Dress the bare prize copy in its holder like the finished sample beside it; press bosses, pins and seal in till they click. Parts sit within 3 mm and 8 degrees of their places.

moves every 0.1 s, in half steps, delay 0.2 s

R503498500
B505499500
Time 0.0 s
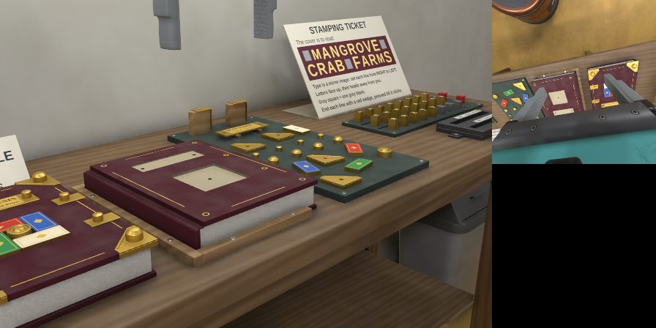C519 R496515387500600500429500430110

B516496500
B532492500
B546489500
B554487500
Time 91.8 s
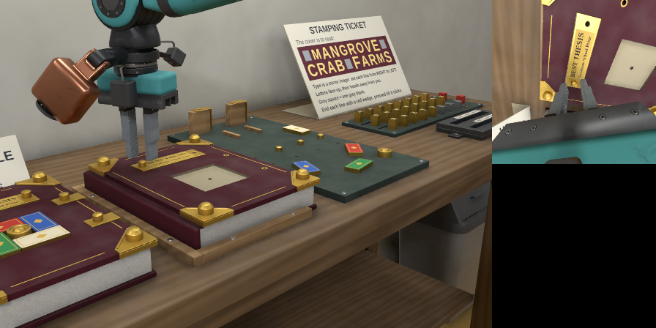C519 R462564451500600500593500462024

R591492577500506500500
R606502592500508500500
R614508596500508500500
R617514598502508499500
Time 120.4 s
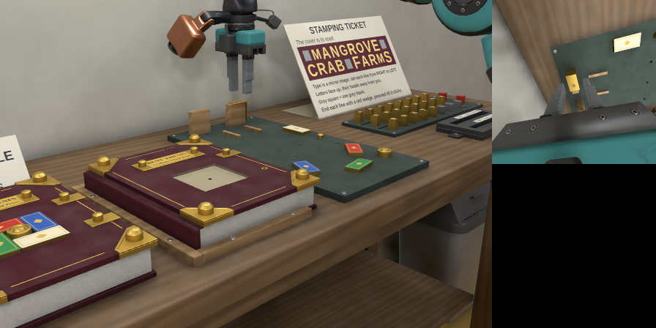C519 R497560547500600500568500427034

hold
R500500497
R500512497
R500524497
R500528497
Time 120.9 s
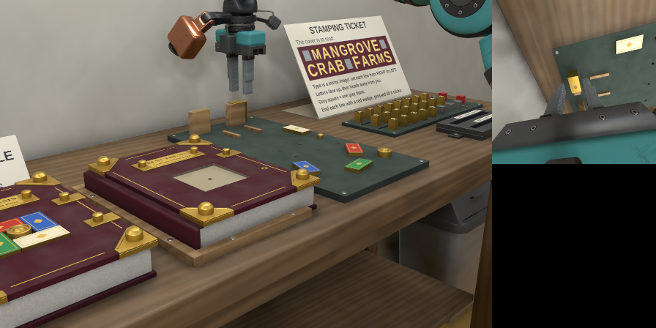C519 R497560547500600500568500427034

R500522500
R501512499
hold
hold
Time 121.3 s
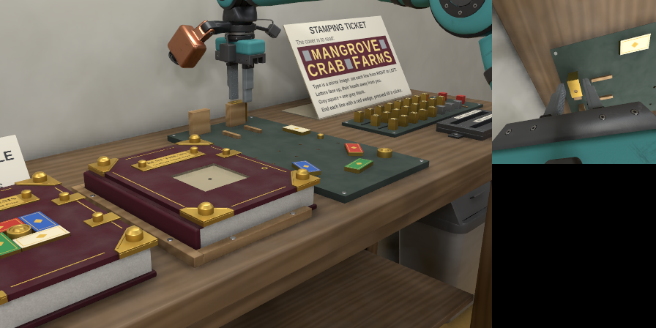C519 R497565548500600500568500427034

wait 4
R498496496
hold
hold
hold
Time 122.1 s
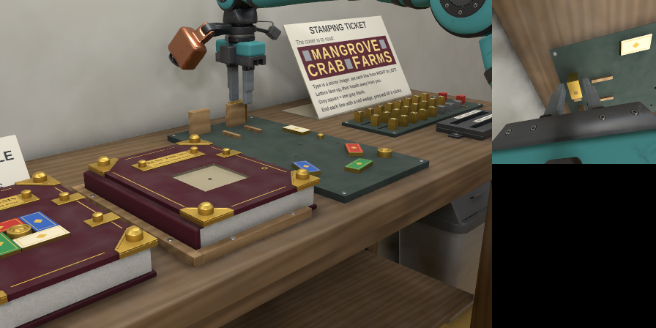C519 R497565547500600500568500427034

hold
R501498499500498500483
hold
hold
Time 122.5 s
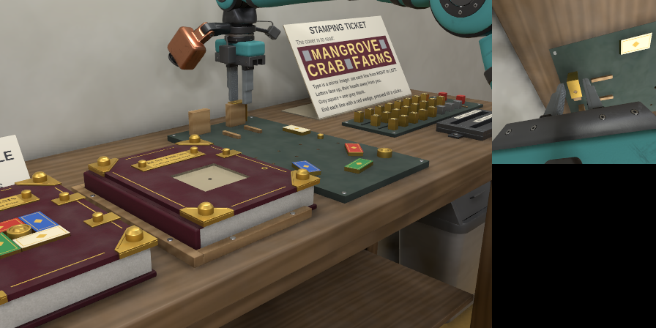C519 R497565547500600500569500427021

hold
R500490497500500500495
R500476497
R500454497
R500428497
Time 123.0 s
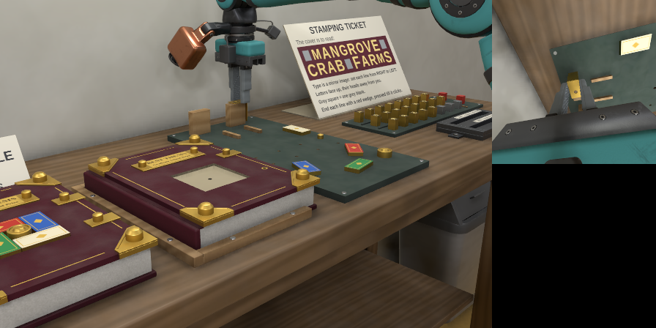C519 R497564547500600500569500428021

R504422479
R510434443
R516452402
R520468372
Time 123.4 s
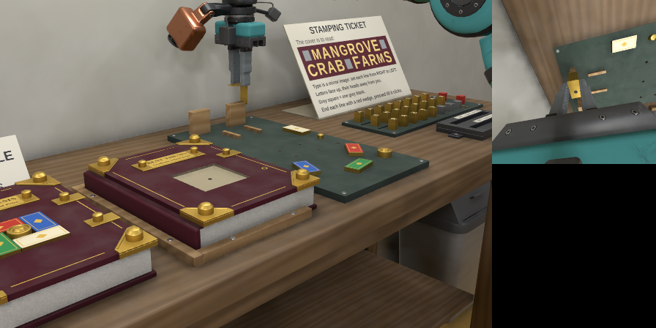C519 R497553544500600500569500428021

R522480358
R522490352500502500500
R524494351
R524496351
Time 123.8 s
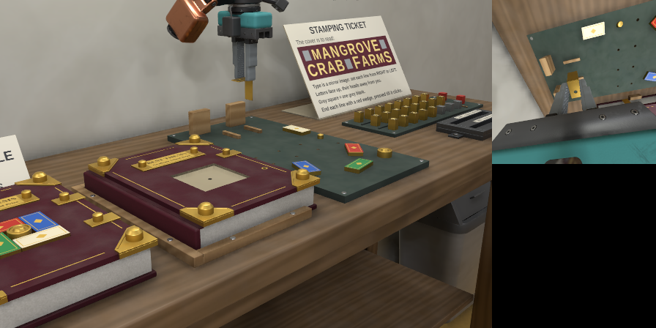C519 R501549522500600500569500428021

R524500352
R524504352
R524508352
R526512354
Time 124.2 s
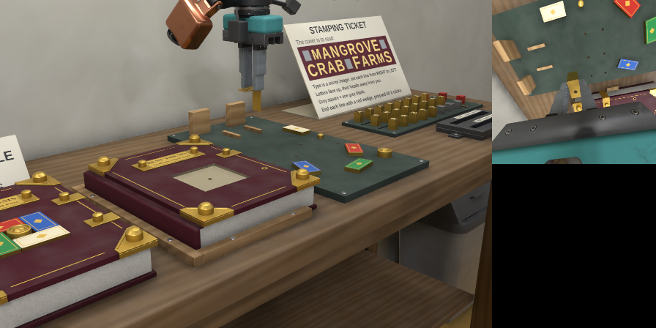C519 R505550496500600501568500427021

R526518354
R525524355
R523534365
R521542382
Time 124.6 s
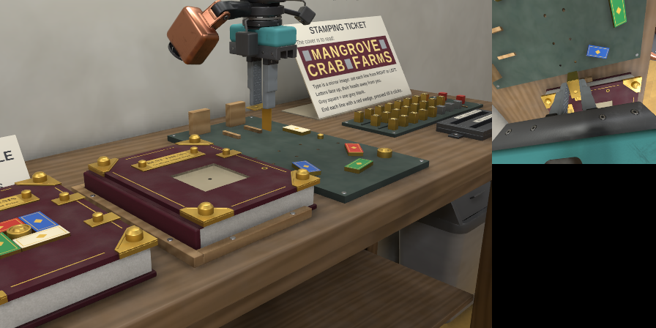C519 R509553471500600501568500427021

R516548410
R510548440
R505538469
R504520487
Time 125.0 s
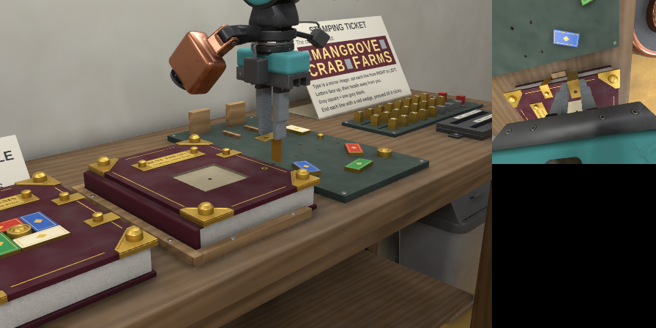C519 R511561454500600501568500427021

hold
hold
hold
hold
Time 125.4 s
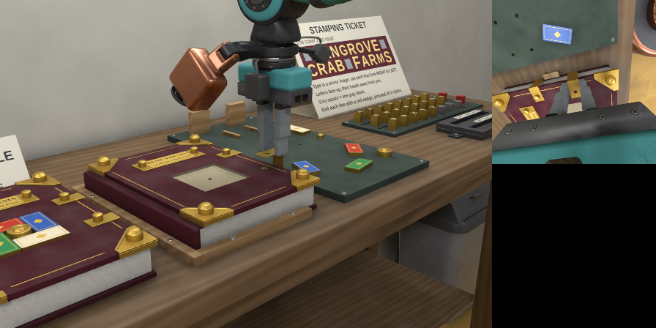C519 R512564452500600500568500427021

R501498499
R500504497
R497516494500498500500
R496524493
R497526494
R498518496
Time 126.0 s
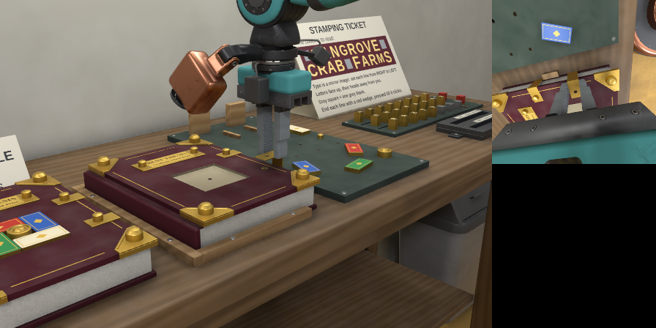C519 R511566451500600500569500428021

R498510496
R498502496
hold
hold
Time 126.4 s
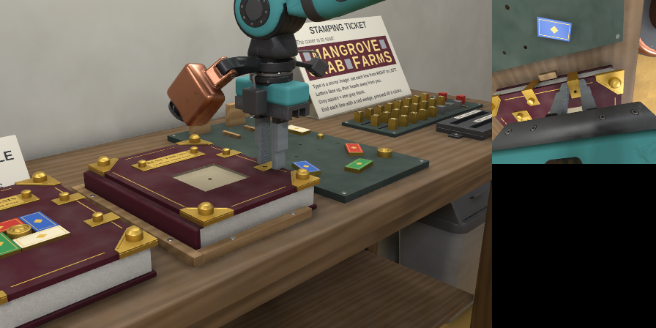C519 R511569451500600500569500428021

R499498499500500500510
R499498499500500500509
hold
R501498499
R504492499
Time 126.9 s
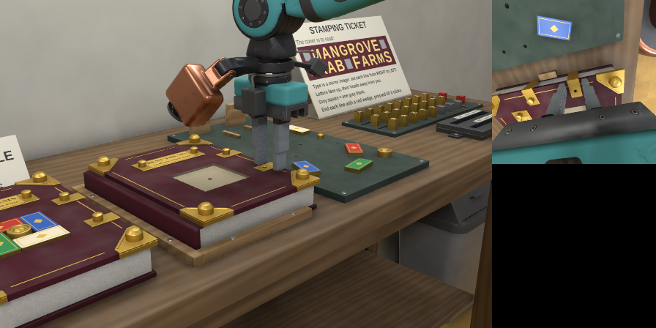C519 R510569451501600500569500428030

R503480500
R507472513500494500500
R516468535500484500500
R528474566499472501500
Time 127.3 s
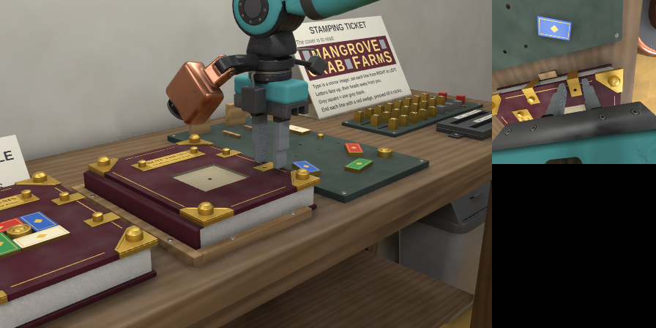C519 R510567451501600500570500428030

R541484597499460501500
R550496619500450500500
R557502633502442499500
R560508638502440499500
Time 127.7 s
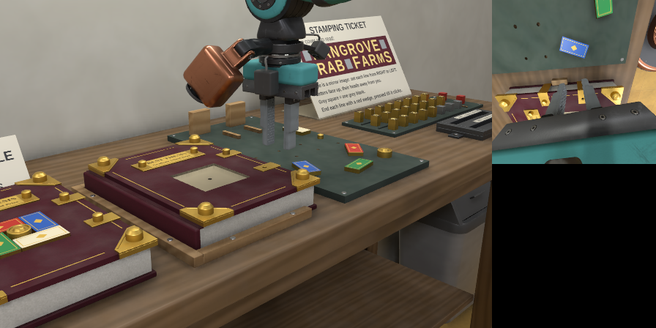C519 R516564466500600499583500444030

R559508641502440499500
R559514642500440500500
R560516642502440499500
R556518635502440500500
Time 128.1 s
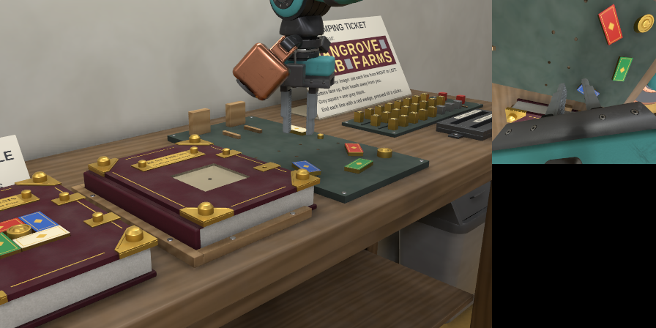C519 R526565490500600499597500478030

R552518622502442500500
R543520600502448500500
R533520575502458500500
R521516547502470498500
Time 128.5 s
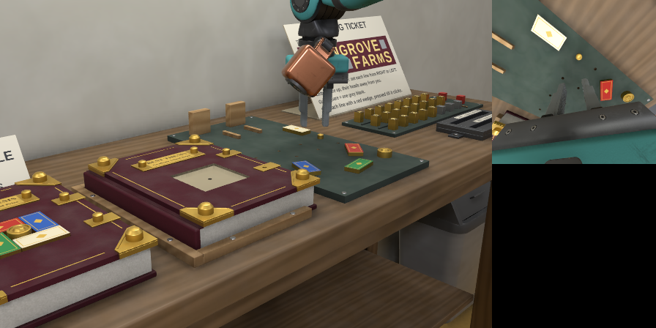C519 R535569512499600499599501513030

R510508522
hold
hold
hold
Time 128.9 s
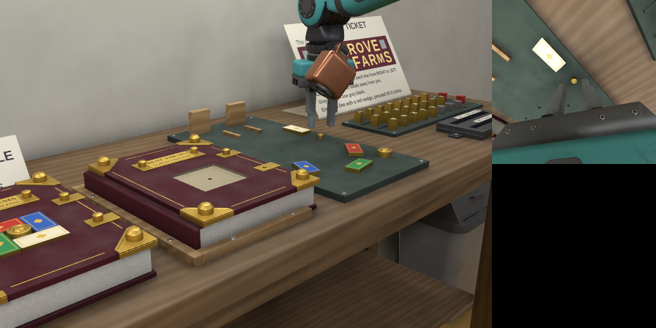C519 R538571518500600500597500526030

R501512498500500500494
R501524498
R500530500
R500524500
R501514498
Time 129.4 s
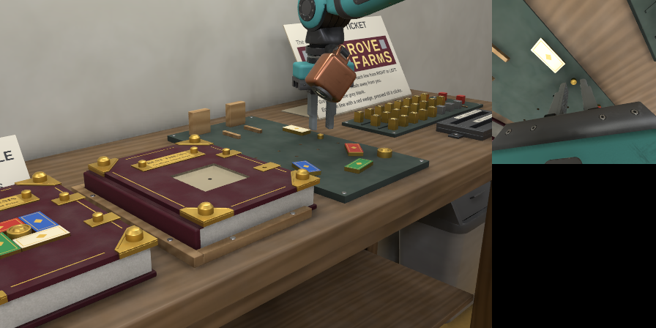C519 R538574518500600500597500526024

hold
hold
hold
R501498498500500500476
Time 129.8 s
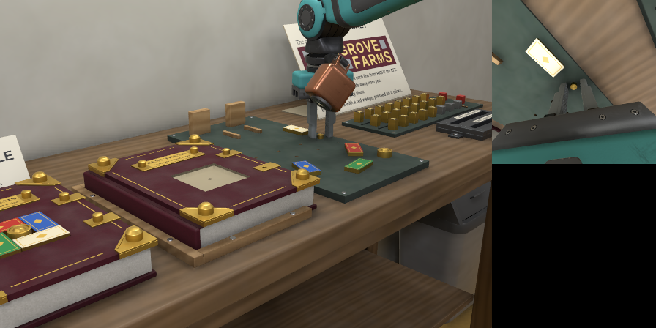C519 R538577518500600500597500526024

hold
hold
hold
R501494498
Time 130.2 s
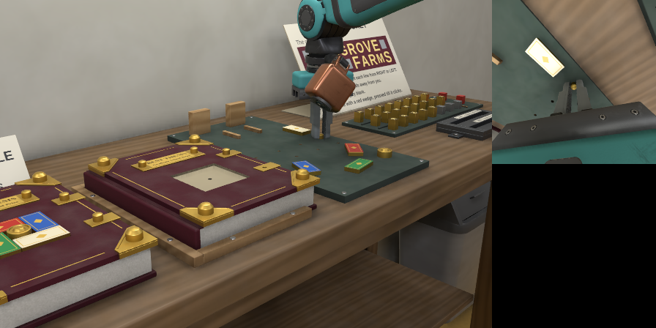C519 R538577518500600500597500526011

R501486498
R498474493
R490464475
R480458449
R466456417
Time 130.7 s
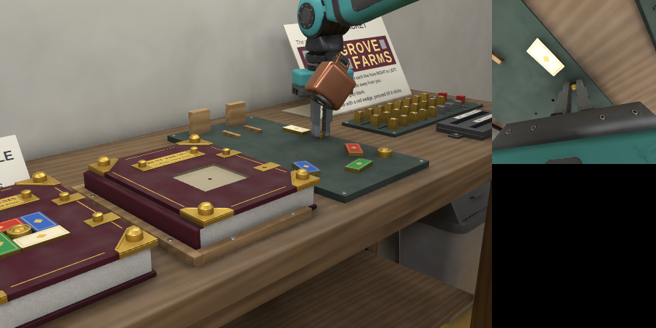C519 R537575518500600500597500526011

R453458388
R444464367
R440466358
R440470354
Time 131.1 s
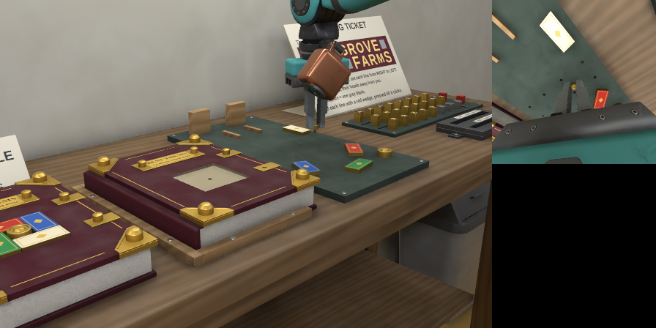C519 R531568503500600500597499526011

R440472352
R439476349
R438480351
R444484363
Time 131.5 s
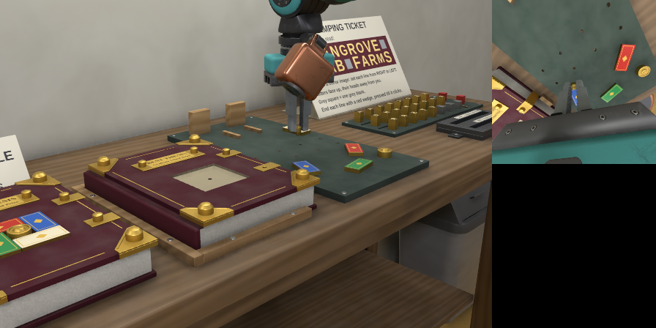C519 R521563478501600501597499525011

R450488379
R461494405
R471502430
R486504461
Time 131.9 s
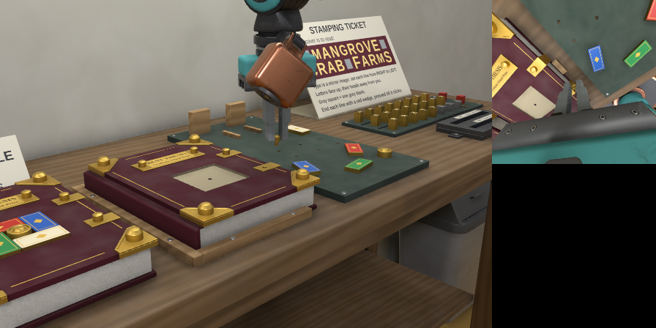C519 R511561455500600501597499525011

R494502482
hold
hold
hold
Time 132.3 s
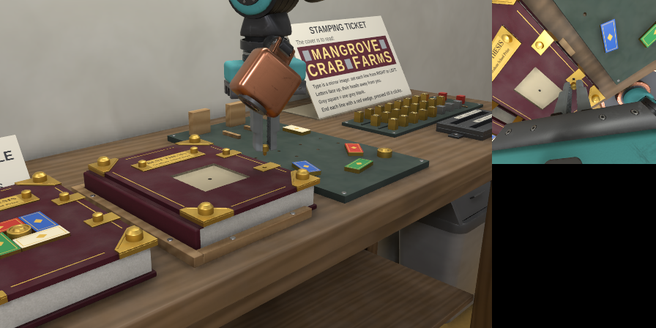C519 R508562449500600500597500526011

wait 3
R502498501
hold
hold
R502510501
R502522499
R502526499
R502524499500498500500
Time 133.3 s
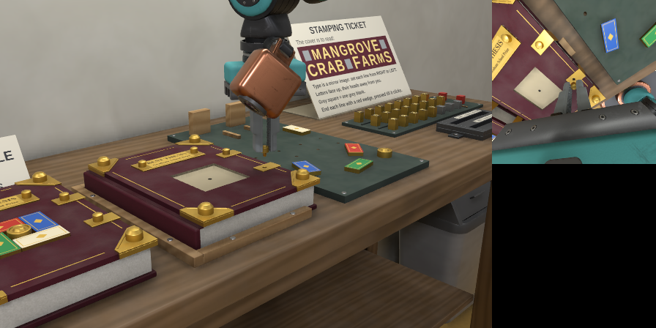C519 R508563449500600500597500526011

R502520499500488500500
R502520501500476500500
R502518501500466500500
R503522499500460500500
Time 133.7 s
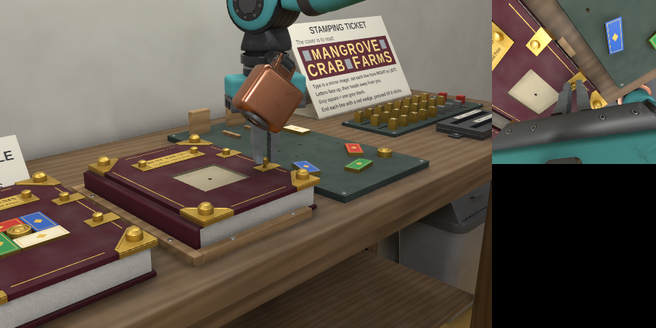C519 R508567449500600500595500531011

R503520499500458500500
R503514499500458500500
R503504499498462499500
R503494499498466499500
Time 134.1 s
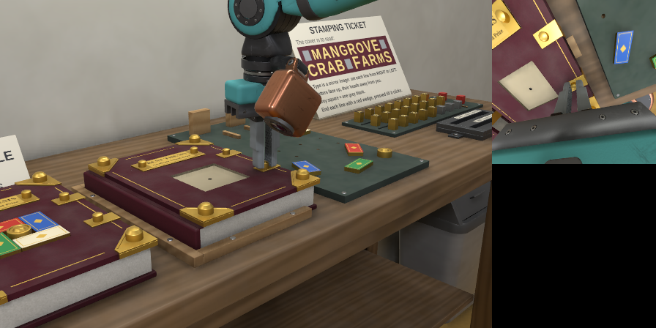C519 R508568449499600500585500553011

R503492500
R503492500501488498500
hold
hold
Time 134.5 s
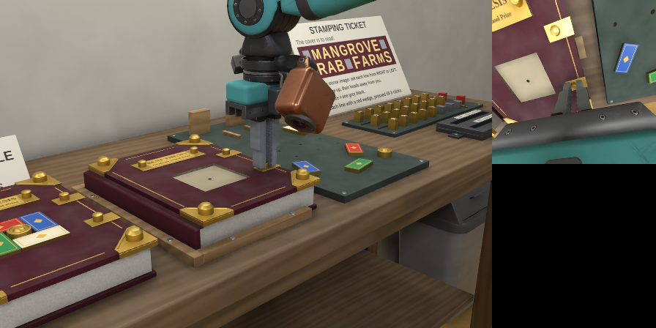C519 R508568449500600500576500565011

hold
R503492500500500500528
hold
hold
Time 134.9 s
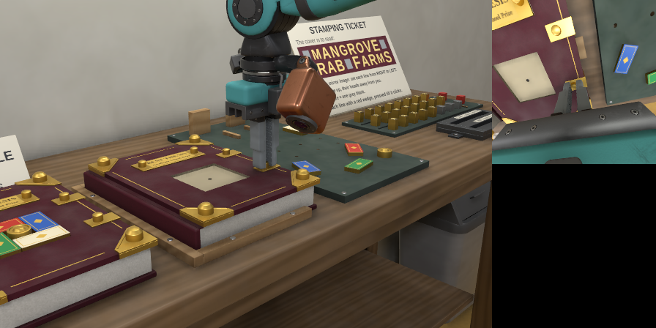C519 R508568449500600500576500566021

hold
R501492498
R501480498
R509472508500504500500
R523470525500510500500
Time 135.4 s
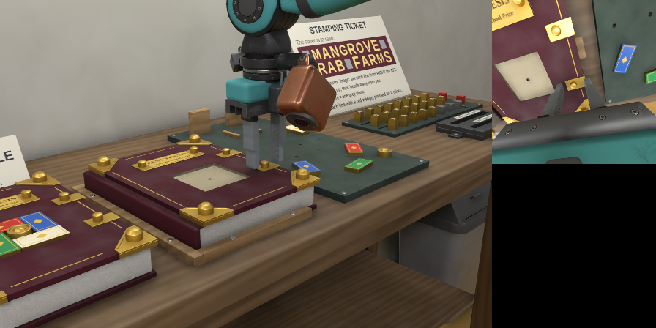C519 R508567449500600500576500566039

R543482548500518500500
R562498567500526500500
R571518578502532501500
R571530580500534500500
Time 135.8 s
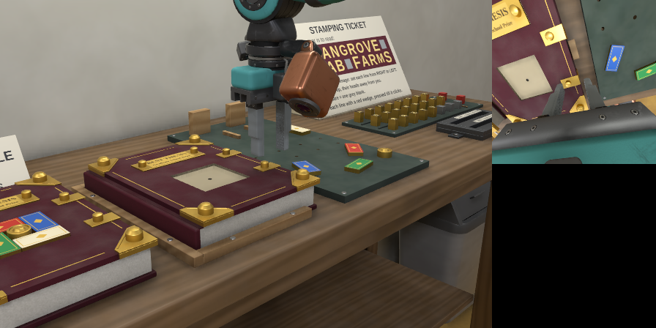C519 R512563454500600500580500560039

R561534568500532500500
R546534549500528500500
R528526528502520501500
R515514511
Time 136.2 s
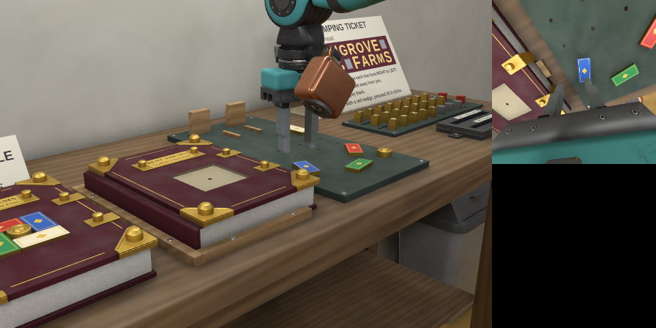C519 R524568467500600499590500544039

hold
R502498501
hold
hold
